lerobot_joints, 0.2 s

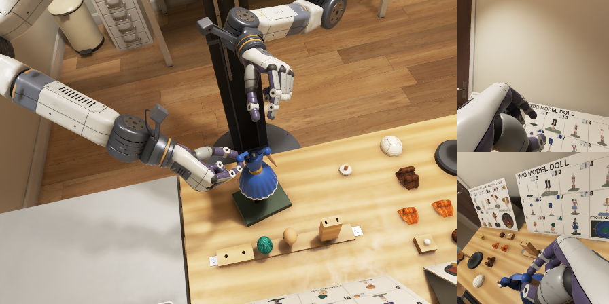R joints 64 54 -101 105 118 -11 24, 460 -69 247, -33 81 -49, 94 23 -25, 5, tips 15 32 124, 16 59 125, 7 45 63, -10 42 56, -22 41 51. L joints -5 7 -56 123 -77 -68 102, 439 3 356, 83 -26 -50, -54 -61 -57, 14, tips 15 -26 124, 15 -68 126, 7 -44 74, -10 -40 66, -21 -39 59. Torso joints 867. Base. Camera 855 -56 861, -57 -3 -82, 16 97 -15
{"right_j1.pos": 63.5, "right_j2.pos": 54.2, "right_j3.pos": -101.4, "right_j4.pos": 104.6, "right_j5.pos": 118.0, "right_j6.pos": -11.1, "right_j7.pos": 24.3, "right_grip.pos": 5, "right_thumb_x.pos": 15.3, "right_thumb_y.pos": 31.9, "right_thumb_z.pos": 123.6, "right_index_x.pos": 16.0, "right_index_y.pos": 58.5, "right_index_z.pos": 125.3, "right_middle_x.pos": 6.6, "right_middle_y.pos": 45.0, "right_middle_z.pos": 62.5, "right_ring_x.pos": -10.3, "right_ring_y.pos": 41.9, "right_ring_z.pos": 56.0, "right_little_x.pos": -21.9, "right_little_y.pos": 41.2, "right_little_z.pos": 51.1, "left_j1.pos": -5.3, "left_j2.pos": 6.7, "left_j3.pos": -55.6, "left_j4.pos": 123.2, "left_j5.pos": -76.6, "left_j6.pos": -68.5, "left_j7.pos": 102.4, "left_grip.pos": 15, "left_thumb_x.pos": 15.4, "left_thumb_y.pos": -26.4, "left_thumb_z.pos": 124.3, "left_index_x.pos": 15.3, "left_index_y.pos": -67.6, "left_index_z.pos": 125.6, "left_middle_x.pos": 6.7, "left_middle_y.pos": -44.0, "left_middle_z.pos": 74.4, "left_ring_x.pos": -10.1, "left_ring_y.pos": -40.2, "left_ring_z.pos": 65.9, "left_little_x.pos": -21.5, "left_little_y.pos": -38.8, "left_little_z.pos": 59.4, "t1.pos": 866.9, "forward.pos": 0.0, "left.pos": 0.0, "turn_left.pos": 0.0}

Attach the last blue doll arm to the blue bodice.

{"right_j1.pos": 61.2, "right_j2.pos": 54.0, "right_j3.pos": -99.6, "right_j4.pos": 103.9, "right_j5.pos": 118.8, "right_j6.pos": -11.0, "right_j7.pos": 22.7, "right_grip.pos": 0, "right_thumb_x.pos": 16.3, "right_thumb_y.pos": 41.1, "right_thumb_z.pos": 120.9, "right_index_x.pos": 17.9, "right_index_y.pos": 49.2, "right_index_z.pos": 121.9, "right_middle_x.pos": 6.5, "right_middle_y.pos": 45.0, "right_middle_z.pos": 62.5, "right_ring_x.pos": -10.1, "right_ring_y.pos": 41.8, "right_ring_z.pos": 56.0, "right_little_x.pos": -21.4, "right_little_y.pos": 41.3, "right_little_z.pos": 51.0, "left_j1.pos": -5.3, "left_j2.pos": 6.7, "left_j3.pos": -55.6, "left_j4.pos": 123.2, "left_j5.pos": -76.6, "left_j6.pos": -68.5, "left_j7.pos": 102.4, "left_grip.pos": 15, "left_thumb_x.pos": 15.2, "left_thumb_y.pos": -26.1, "left_thumb_z.pos": 124.3, "left_index_x.pos": 15.1, "left_index_y.pos": -67.5, "left_index_z.pos": 125.5, "left_middle_x.pos": 6.6, "left_middle_y.pos": -44.1, "left_middle_z.pos": 74.0, "left_ring_x.pos": -10.1, "left_ring_y.pos": -40.2, "left_ring_z.pos": 65.8, "left_little_x.pos": -21.1, "left_little_y.pos": -38.9, "left_little_z.pos": 58.7, "t1.pos": 866.9, "forward.pos": 0.0, "left.pos": 0.1, "turn_left.pos": 0.0}
